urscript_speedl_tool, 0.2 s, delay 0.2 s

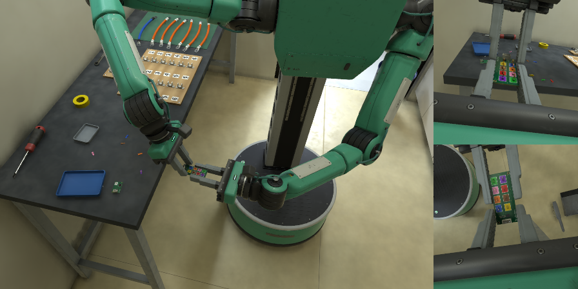R -83 699 523, 41 91 -12, -31 2 -95, 29. L -52 714 513, -95 -1 30, 30 0 95, 29. Camera 1679, 0 76 65, 100 0 0

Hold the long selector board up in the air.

speedl(in_tool([0.000, -0.001, -0.003, 0.02, 0.00, 0.00]), a=5) # right
rq_move(153) # right
speedl(in_tool([0.000, 0.000, 0.000, 0.00, 0.00, 0.00]), a=5) # left
rq_move(255) # left
